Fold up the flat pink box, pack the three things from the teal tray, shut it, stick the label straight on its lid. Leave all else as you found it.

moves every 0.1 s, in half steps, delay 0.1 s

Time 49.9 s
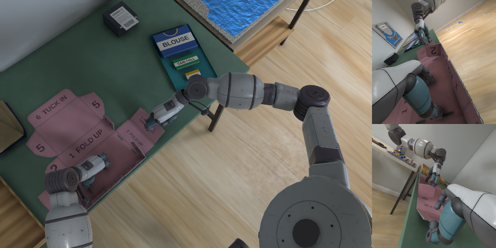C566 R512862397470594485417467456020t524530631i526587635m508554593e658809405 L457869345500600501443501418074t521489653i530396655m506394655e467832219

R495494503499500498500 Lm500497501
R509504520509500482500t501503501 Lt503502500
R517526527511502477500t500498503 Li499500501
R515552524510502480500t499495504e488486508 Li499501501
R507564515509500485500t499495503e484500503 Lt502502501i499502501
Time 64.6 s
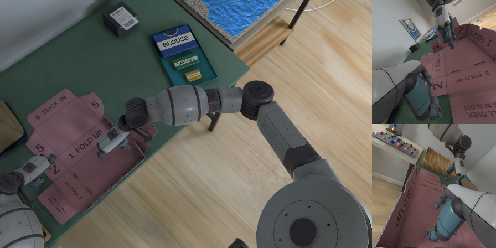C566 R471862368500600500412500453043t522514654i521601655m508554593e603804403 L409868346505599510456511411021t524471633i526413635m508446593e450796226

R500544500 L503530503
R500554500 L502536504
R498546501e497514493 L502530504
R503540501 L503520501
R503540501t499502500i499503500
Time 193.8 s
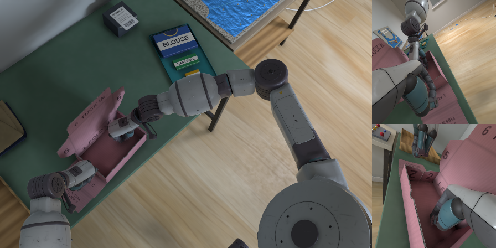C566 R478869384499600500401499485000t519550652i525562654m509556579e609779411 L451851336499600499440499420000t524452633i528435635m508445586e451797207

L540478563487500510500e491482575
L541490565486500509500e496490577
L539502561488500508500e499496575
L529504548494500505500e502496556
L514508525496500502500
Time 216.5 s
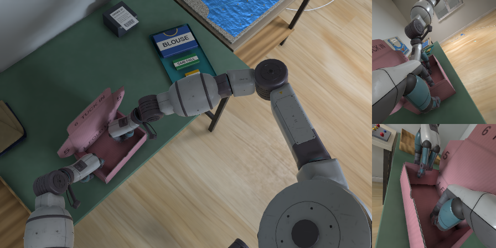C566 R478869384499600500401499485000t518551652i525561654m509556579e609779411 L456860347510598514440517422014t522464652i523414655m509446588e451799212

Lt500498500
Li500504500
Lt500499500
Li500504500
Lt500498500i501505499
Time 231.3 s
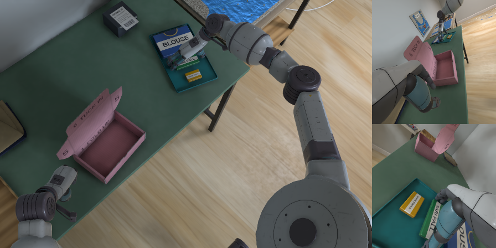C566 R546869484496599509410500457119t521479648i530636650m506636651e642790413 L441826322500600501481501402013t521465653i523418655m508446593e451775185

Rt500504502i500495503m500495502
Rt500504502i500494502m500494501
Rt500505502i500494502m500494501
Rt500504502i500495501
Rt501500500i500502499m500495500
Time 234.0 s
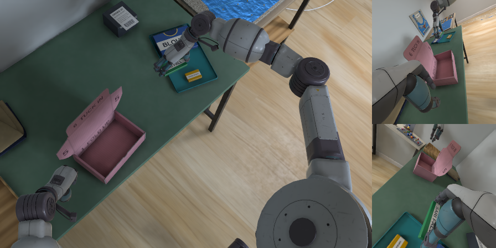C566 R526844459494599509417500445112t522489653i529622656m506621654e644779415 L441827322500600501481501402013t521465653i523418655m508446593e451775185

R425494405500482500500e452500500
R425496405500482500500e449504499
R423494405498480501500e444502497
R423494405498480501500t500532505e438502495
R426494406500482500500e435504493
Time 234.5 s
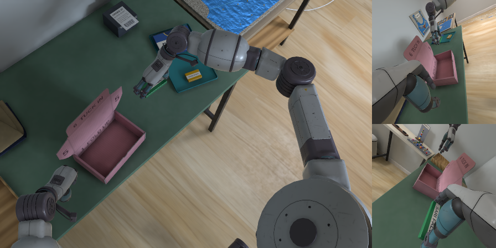C566 R506843432493599508428500431112t522489653i529622656m506621654e631779415 L441827322500600500481501402013t521465653i523418655m508446593e451775185

R425494405500482500500e431504490
R425494405498484501500e429502489
R425498405498488501500e430504486
R425498405498492501500e431504484
R425500405e432502481
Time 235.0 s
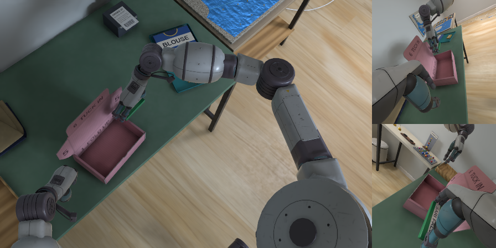C566 R485841406492599506439500420112t521488652i529621656m506621654e612780412 L441827322500600500481500402013t521465653i523418655m508446593e451775185

R428506406501498502500e433504478
R428512406e431506475
R438532418e437516474
R459564444e456532476
R480588472e474544481
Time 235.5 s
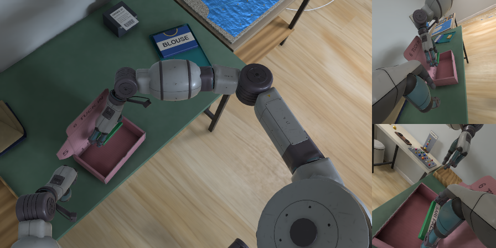C566 R465845381492599506441500419112t521488652i529621656m506621654e593782405 L441826322500600501481501402013t521465653i523418655m508446593e451775185

R494592492e489548485
R500582500e497544488
R503564501
R502542499t500531505
R502520499
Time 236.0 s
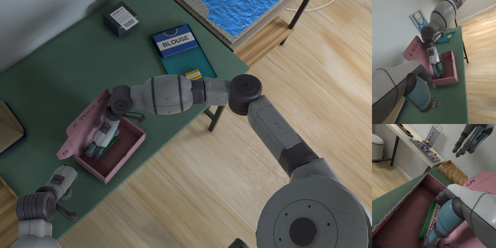C566 R462866377491599506441500419112t521488652i529621656m506621654e589793401 L441826322500600501481501402013t521465653i523418655m508446593e451775185

hold
hold
hold
Rt500517504i500490502m500493501
Rt500502500i500499500m500499500
Rt500499500i500501500m500501500
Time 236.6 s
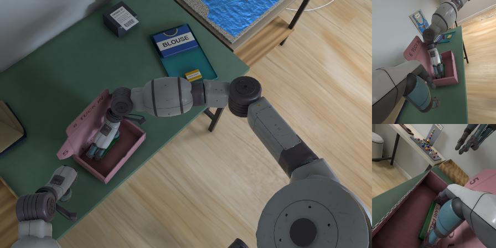C566 R463869377491599506441500419114t521487652i530622656m506621655e589794401 L441826322500600501481501402013t521465653i523418655m508446593e451775185

hold
Ri500501500m500501500
Rt500501500m500501500
Rt500498499i500503499m500504500
Rt500493496i500510495m500512498
Rt500493496i501516493m500512497
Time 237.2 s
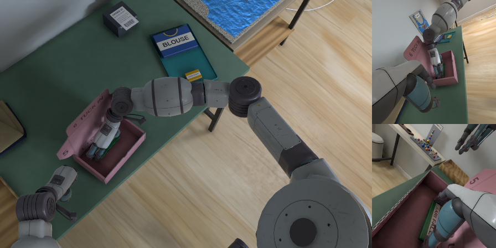C566 R463869377491599506441500419119t522484651i529625655m506624654e589794401 L441826322500600501481501402013t521465653i523418655m508446593e451775185

Rt500497498i501516492
Rt501502501i501510495m500502499
Rt500503502i500504498
Rt500502501i500502499
hold
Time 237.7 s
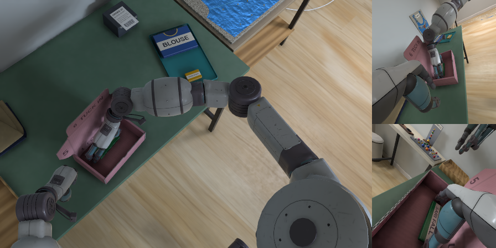C566 R463869377491599506441500419119t522480649i530635651m506636652e589794401 L441826322500600501481501402013t521465653i523418655m508446593e451775185

hold
R502474499
R504444498
R504410498e506450517
R508394503e507440519
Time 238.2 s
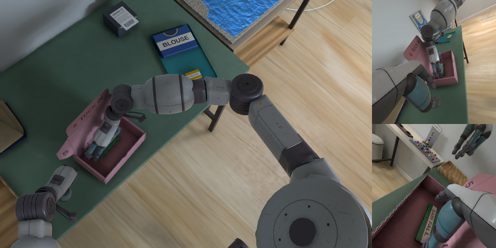C566 R463861377491599506441500419119t522481649i530634652m506635652e590792402 L441826322500600501481501402013t521465653i523418655m508446593e451775185

R525400526e528448522
R548426553499500498500e552464527
R569458574e566480529
R580480587e576492527
R583490589e579496523
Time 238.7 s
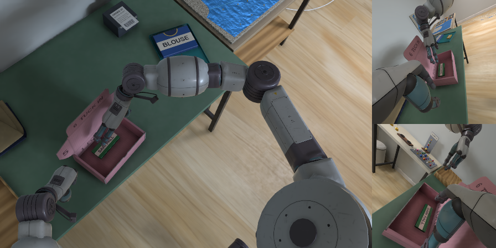C566 R475841389491599507441500419119t522481649i530634652m506635652e601780409 L441827322500600501481501402013t521465653i523418655m508446593e451775185

R581492590499502498500t500501501i500494503m500498501e577496519
R582498588499506498500t500505503i500491503m500495503e578496517
R580500588500510500500t500508503i500488502m500492502e579496514
R582504588500514500500t500511503i500491501m500490502e576496511
R582506588499518498500t500511502m500489501e579496508
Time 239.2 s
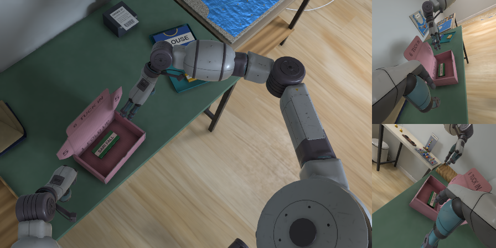C566 R497839413491599507437500423119t522487652i530622655m506629654e623779414 L441826322500600501481501402013t521465653i523418655m508446593e451775185

R582508588501520497500t500511501i500495500m500489500e577496504
R582512588502520499500t500503501i500498500m500501500e573498501
R582510588500522500500t500511503i500491501m500499500e572498500
R582512588499522498500t500496500i500499500m500497500e569496497
R582512588500522500500t500498499m500495500e560498496
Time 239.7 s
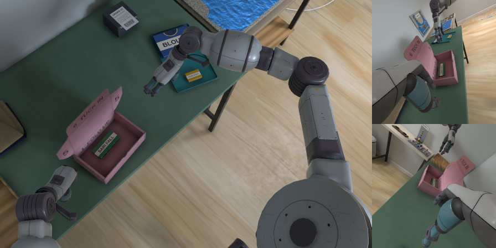C566 R520842437493599508423500436095t522501655i530614655m506620655e644778415 L441827322500600501481501402013t521465653i523418655m508446593e451775185

R580510588502522499500t500499498e557496494
R581512586502520499500t500504501i500494500m500497500e552498494
R581512586500520500500t500496499i500501500m500499500e548498493
R582510588500522500500t500499499i500502500e543498493
R575508582502520499500t500498499m500501500e534498493
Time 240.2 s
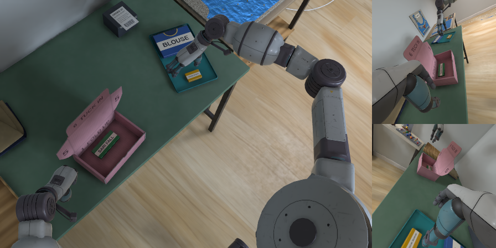C566 R543845461495599509412499453096t521498654i530614655m506615655e659778414 L441827322500600501481501402013t521465653i523418655m508446593e451775185

R547506549502512499500t500502500
R515502517t500506501i500496500m500498500
Rt500516502i500489501m500494500
R497500497t500499499i500501500m500501500
R500506496t500497499i500502500m500502500
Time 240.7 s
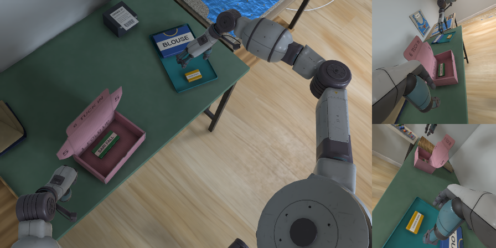C566 R551846471496599510408500460083t522507655i530609655m506612655e664778413 L441826322500600501481501402013t521465653i523418655m508446593e451775185

R509538485500498500500t500493498i500507499m500504500
R515572475500496500500
R515580475500496500500
R510568484500496500500e505518496
R505558491e497516497
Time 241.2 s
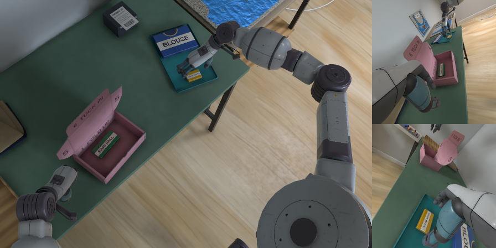C566 R554860466496599510410500457095t521500653i530616655m506616655e666782411 L441826322500600501481501402013t521465653i523418655m508446593e451775185

R501548497e493516499
R500528500
R500508500
hold
Ri500499500
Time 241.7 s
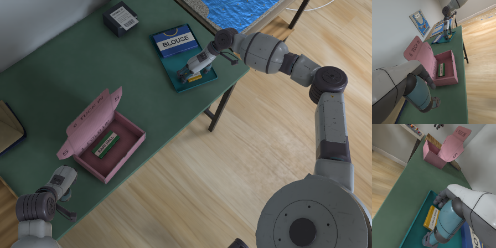C566 R554868465495599509410500457096t521500653i530617655m506616655e665785411 L441826322500600501481501402013t521465653i523418655m508446593e451775185

Rt500503500i500498500m500499500
Rt500506500i500495500m500495500
Rt500506500i500494500
Rt500506500i500494500m500495500
Rt500506500i500494500m500495500
Rt500505500i500494500m500495500
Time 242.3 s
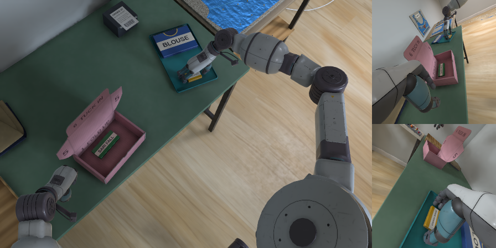C566 R554868465495599509410500457083t522507653i529611654m506611655e665785411 L441826322500600501481501402013t521465653i523418655m508446593e451775185

Rt500505500i500494500m500495500
Rt500505500i500494500m500495500
Rt500505500i500494500m500495499
Rt500504500i500494500m500495499
Rt500499500i501494500m500499500
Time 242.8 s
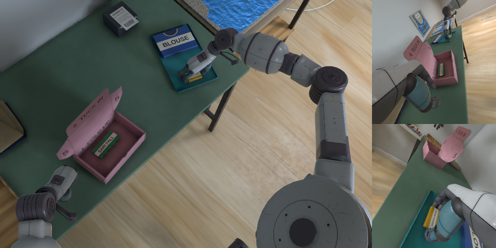C566 R554868465495599509410500457068t522514653i529603654m506603654e665785411 L441826322500600501481501402013t521465653i523418655m508446593e451775185

Rt499500500i501499500
Rt500512499i500493500m500497500
Rt501525497i500486499m500493499
Rt502532495i500480498m500490498
Rt502529495m500489498
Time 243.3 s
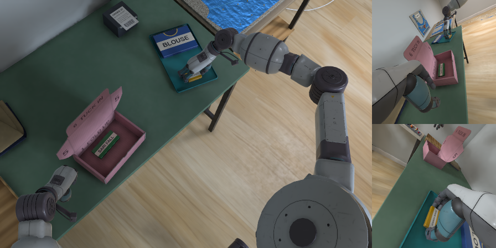C566 R554868465495599509410500457064t521518653i530601654m506602654e665785411 L441826322500600501481501402013t521465653i523418655m508446593e451775185

Rt503530495i499478497m500487498
hold
hold
R491452491i500479497
R481404478
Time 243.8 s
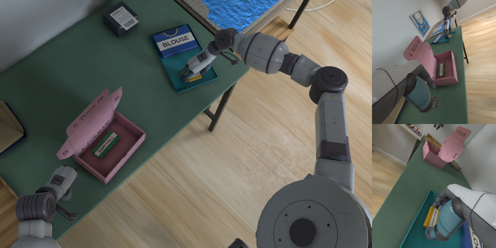C566 R554867465496599509410500457061t522518653i529600654m506600654e665785411 L441826322500600501481501402013t521465653i523418655m508446593e451775185

R466386460500496500500e509456505
R456406443500492500500e496464506
R438440427500486500500e477480508
R424474416499482498500e460496510
R417492411497478499500e451502509
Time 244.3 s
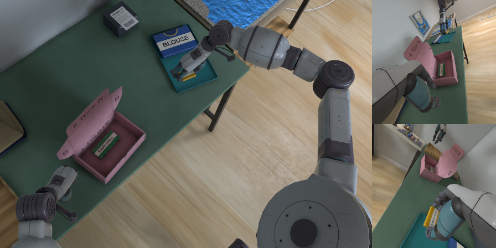C566 R542844450495599510413500450061t522518653i530599654m506600654e666777412 L441826322500600501481501402013t521465653i523418655m508446593e451775185

R418494408498478501500
R420494407500478500500
R420494407498478501500e434506506
R420494407498478501500e427506505
R419494410498478501500e427504503
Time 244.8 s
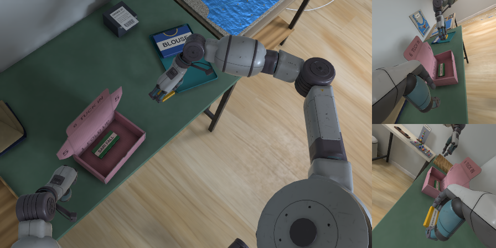C566 R520842425493599508426500433060t522518653i530599654m506599654e650778415 L441826322500600501481501402013t521465653i523418655m508446593e451775185

R419496410498480501500e421506501
R418494408500480500500e415506497
R420496407501482502500e418506494
R421498406501486502500t501530494e419504491
R425500405500492500500e420506489
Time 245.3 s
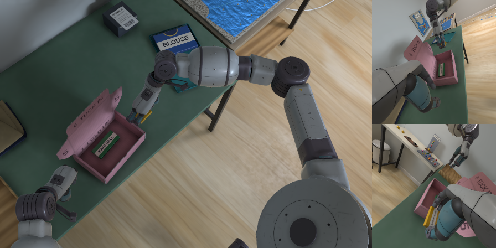C566 R497841400492599507439500421060t522518653i530599654m506599654e628779414 L441826322500600501481501402013t521465653i523418655m508446593e451775185

R424502403e421504486
R424506403e422502483
R429512407e425506480
R446542426e440522479
R464574451e458538480
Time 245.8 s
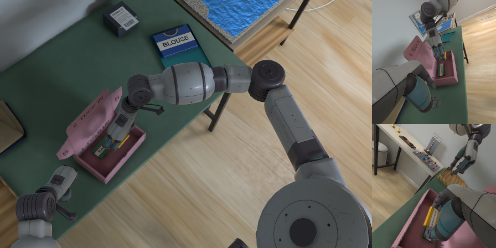C566 R477844374492599506441501419060t522518653i530599654m506599654e606780410 L441826322500600501481501402013t521465653i523418655m508446593e451775185

R483594477499500503500e479548483
R496594495e494548487
R503578503
R503554501
R500526500
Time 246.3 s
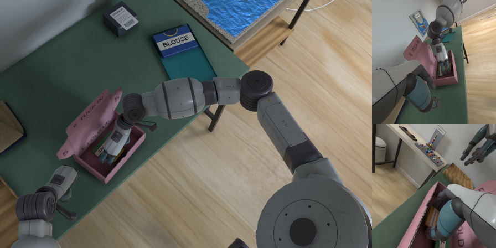C566 R474866369492599506441500419060t522518653i530599654m506599654e599792406 L441826322500600501481501402013t521465653i523418655m508446593e451775185

R500508500
hold
hold
Rt502523496i500485498m500493499
Rt500508500i500495500m500498500
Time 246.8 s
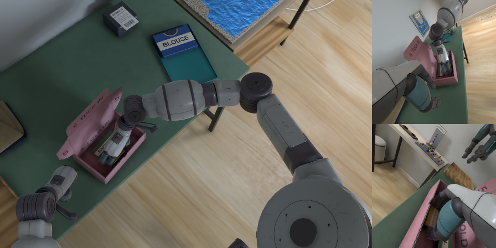C566 R474868369491599506441500419060t522518653i530599654m506599654e600794405 L441826322500600501481501402013t521465653i523418655m508446593e451775185

Rt500499500i500501500m500501500
hold
Ri500501500m500501500
Rt500501500
Rt500498500i500502500m500502500
Rt500493500i500506500m500507500
Rt500489500i500511500m500511500
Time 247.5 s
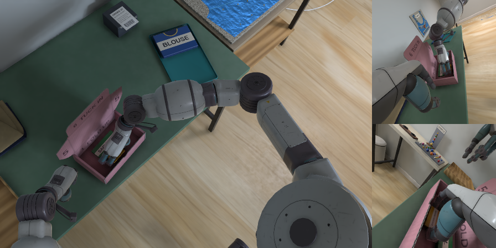C566 R474868369491599506441500419066t521515653i530602655m506602654e600794405 L441826322500600501481501402013t521465653i523418655m508446593e451775185

Rt500489499i500514499m500511500
Rt500494500i500509500m500505500
Ri500501500m500501500
Ri500496500m500499500
hold
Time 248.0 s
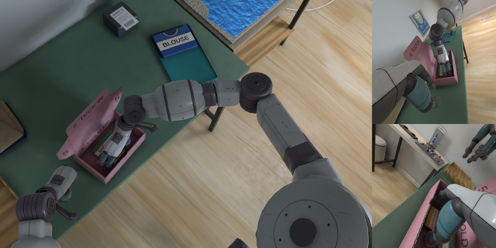C566 R474868369491599506441500419091t521503653i530616654m506614654e600794405 L441826322500600501481501402013t521465653i523418655m508446593e451775185

hold
hold
R502472499
R504438498e505464511
R504404500e505446515
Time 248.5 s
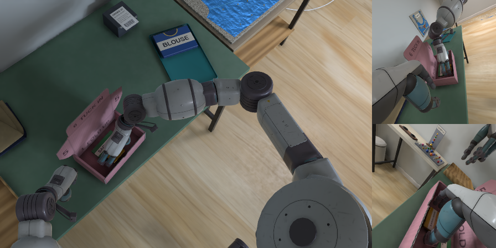C566 R474864369491599506441500419089t521503653i530612654m506613654e600793406 L441827322500600501481501402013t521465653i523418655m508446593e451775185

R510392507e512444516
R529408535e533456520
R549434568e554470521
R563464590e569486521
R568482601e570492518
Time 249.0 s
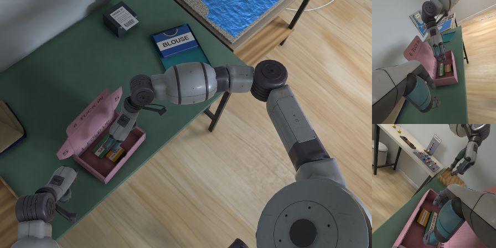C566 R482841378491599507441500419089t521503653i530612654m506613654e608780411 L441826322500600501481501402013t521465653i523418655m508446593e451775185

R570494604499504498500e573496515
R566492604499510498500t500498500i500502500m500502500e569494512
R558494606499520498500t500495500i500506500m500505500e566492509
R551500611499534498500t500492500i500509500m500508500e567492507
R542504615497548499500t500490500i500506501m500510500e562492505
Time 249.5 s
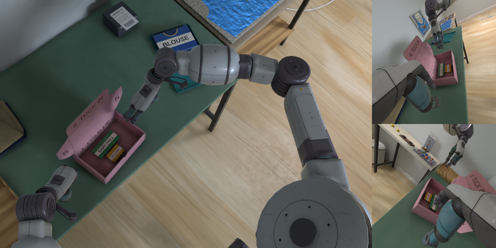C566 R499839407492599506432499427096t521500653i530617654m506616654e627779415 L441826322500600501481501402013t521465653i523418655m508446593e451775185

R536508616497556499500t500490499i500509500m500511500e556490503
R534510616498560501500t500490497i500510498m500511499e552490502
R532508617498562501500t500489496i500511496m500511497e545488501
R532508617498562501500t500490495i500510495m500510496e536488501
R530506618498562501500e529486500
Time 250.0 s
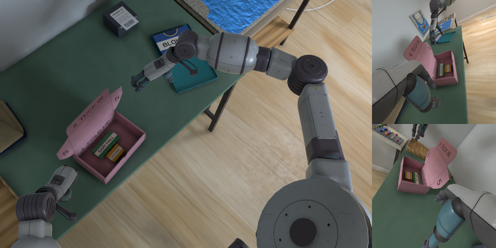C566 R509841439496600506404498473119t521483650i530632652m505634652e642776415 L441826322500600501481501402013t521465653i523418655m508446593e451775185

R532510617498562501500i500504498e518488501
R531506616498562501500t501499499e512486501
R532508617500562500500e503486501
R532510617500562500500e492490502
R530506618500562500500t499500500e483490501
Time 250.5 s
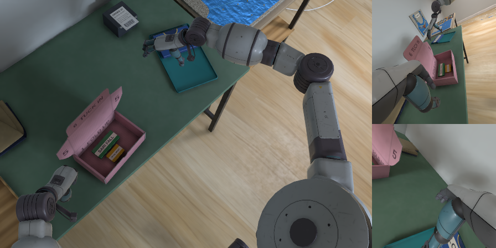C566 R519843472499600503405498530119t522479647i530638649m505639650e646773416 L441826322500600501481501402013t521465653i523418655m508446593e451775185

R532510617500562500500t499500500e473494504
R530508618500562500500e461496502
R529506619499564498500e446498498
R530506618499564498500e432500496
R528510608500558500500e423504496
